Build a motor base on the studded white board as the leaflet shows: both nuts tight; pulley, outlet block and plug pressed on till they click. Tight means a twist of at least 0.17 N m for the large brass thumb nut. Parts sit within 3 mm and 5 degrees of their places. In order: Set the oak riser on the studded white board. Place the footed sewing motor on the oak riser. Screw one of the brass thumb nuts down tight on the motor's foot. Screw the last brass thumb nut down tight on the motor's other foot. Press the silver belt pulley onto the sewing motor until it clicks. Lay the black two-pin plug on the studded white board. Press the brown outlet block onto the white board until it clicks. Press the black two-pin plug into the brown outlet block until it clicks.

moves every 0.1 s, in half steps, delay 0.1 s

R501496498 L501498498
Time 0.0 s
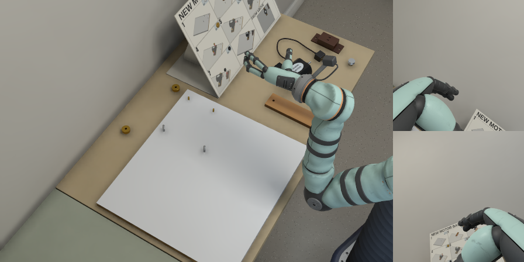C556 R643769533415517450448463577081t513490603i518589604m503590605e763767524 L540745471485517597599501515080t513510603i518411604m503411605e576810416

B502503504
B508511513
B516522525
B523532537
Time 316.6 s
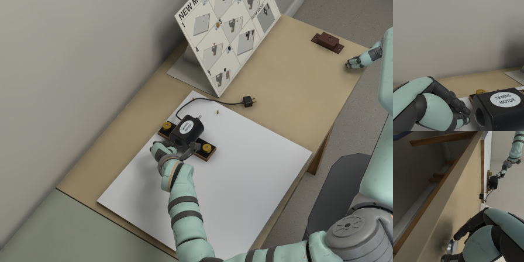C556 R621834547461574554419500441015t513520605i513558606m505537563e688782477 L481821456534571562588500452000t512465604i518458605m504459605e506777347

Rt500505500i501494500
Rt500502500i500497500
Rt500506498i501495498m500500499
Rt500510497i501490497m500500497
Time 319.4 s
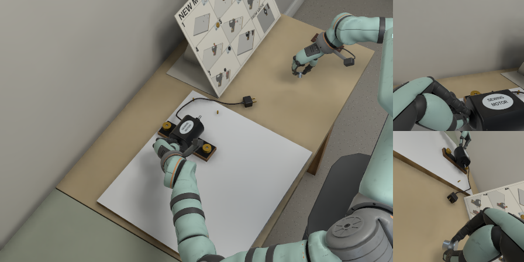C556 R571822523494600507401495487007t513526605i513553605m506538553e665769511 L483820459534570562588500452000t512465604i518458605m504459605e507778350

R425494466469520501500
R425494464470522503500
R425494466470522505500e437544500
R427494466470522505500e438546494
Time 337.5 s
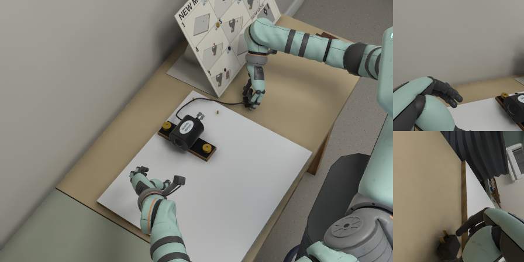C556 R536834508464593490526500403029t513511604i513568605m505536562e610788507 L473801421534570562587500451050t513492604i518430605m504429605e504754315

hold
hold
Rt500505500i500495500
R501498498
Ri500495500
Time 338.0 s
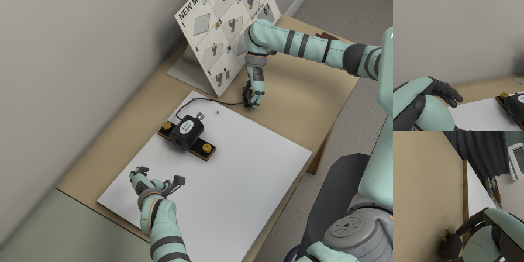C556 R536834508464593490526500403025t513513604i513566605m505536562e610788507 L473801421534570562587500451050t513492604i518430605m504429605e504754315

Rt500504500i500496500
R502496499t500504500i500496500
Rt500504500i500496500
Rt500504500i500496500
Rt500504500i500496500
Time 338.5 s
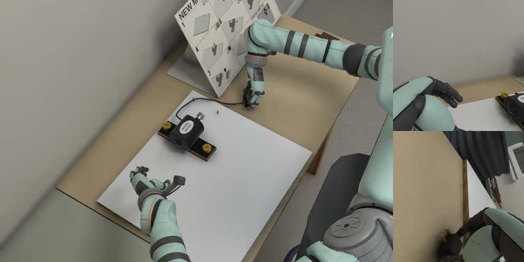C556 R536834508464593490526500403016t513519604i513559605m505536562e610788507 L473801421535570562587500451050t513492604i518430605m504429605e504754315

Rt500504500i500496500
Rt500503499i500497499
Rt500509498i501491498m500500498
Rt501515496i502486496m500500497
Rt501515496i502485496
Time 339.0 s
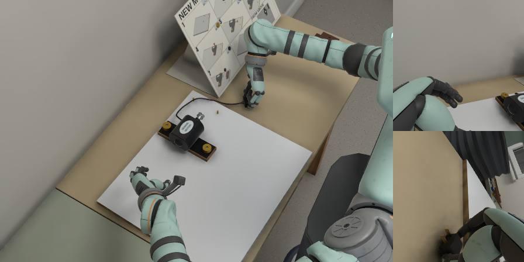C556 R536834508464593490526500403014t513521604i513557605m505537562e610788507 L473801421535570562587500451050t513492604i518430605m504429605e504754315

Rt501516495i502484495m500500497
Rt501516496
Rm500500497
hold
R502494499
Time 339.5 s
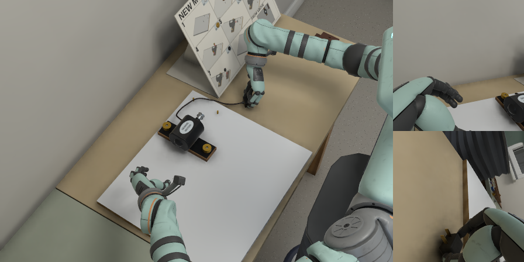C556 R536834508464593490526500403012t513522604i513557605m505537557e610788507 L473801421535570562587500451050t513492604i518430605m504429605e504754315

R502488499m500500498
R502480499
R501470498
R500462494500502500500m500501498
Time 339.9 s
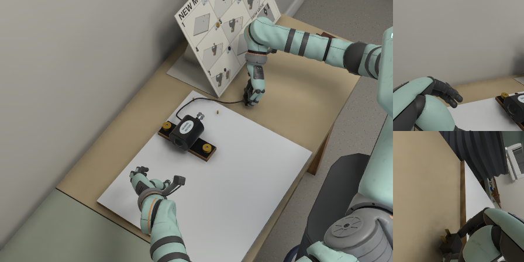C556 R536831508464593490526500403012t513522604i513557605m505537555e610787508 L473801421535570562587500451050t513492604i518430605m504429605e504754315

R501454489500504500500
R502450485500506500500e507494508
R501450481500510500500 Le495494506
R501452481500510500500 L502496499
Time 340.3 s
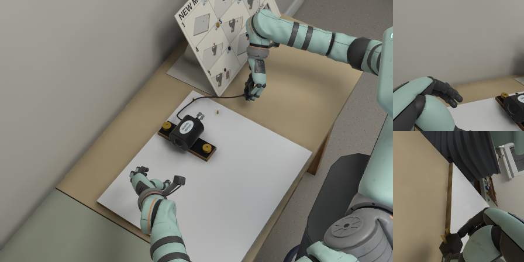C556 R536821505463593493520501402013t513522604i513557605m505538553e613785510 L473801421535570562587500451050t513492604i518430605m504429605e504753315

R501458483498510501500
R500466485498508501500
R501476489500506500500
R500484492
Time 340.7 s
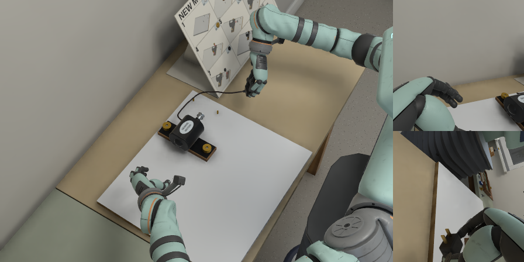C556 R536814502463593495514500401013t513522604i513557605m505538553e615784512 L473801421535570562587500451050t513492604i518430605m504429605e503753315

hold
hold
hold
R502498487498504501500
R502498470498508501500
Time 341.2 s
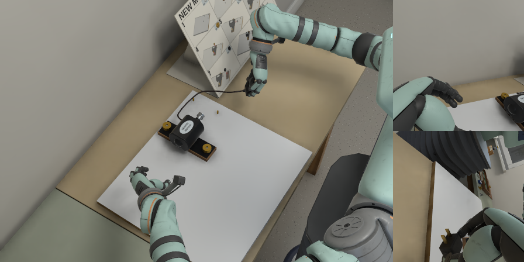C556 R535813501463593495513500401013t513522604i513557605m505538553e616784512 L473801421535570562587500451050t513492604i518430605m504429605e503753315

R498498451500514500500
R496502432500520500500
R497504415500524500500e511540466
R498506402500526500500e508546456
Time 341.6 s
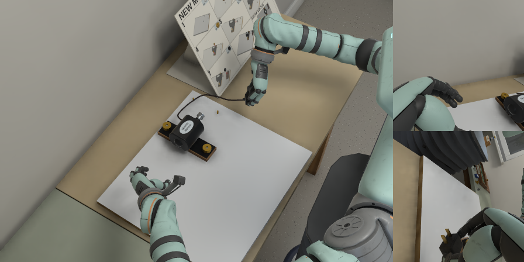C556 R535814489463593500501500400013t513522604i513557605m505538553e618790507 L473801421535570562587500451050t513492604i518430605m504429605e503753315

R494510397501528502500
R494514397498528501500
R497518399498528501500
R496522403500528500500e497546434
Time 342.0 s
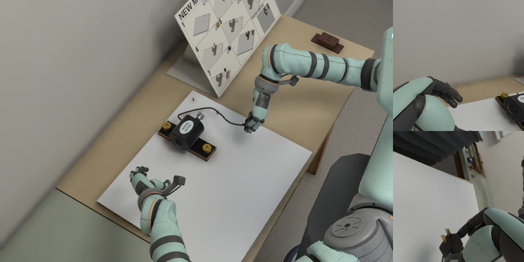C556 R533817467464593508480500402013t513522604i513557605m505538553e619800496 L473801421535570562587500451050t513492604i518430605m504429605e504753315

R496522411500526500500e497544428
R497524426501522502500e501536435
R498528444501516502500e505528446
R500528465500510500500e507520460
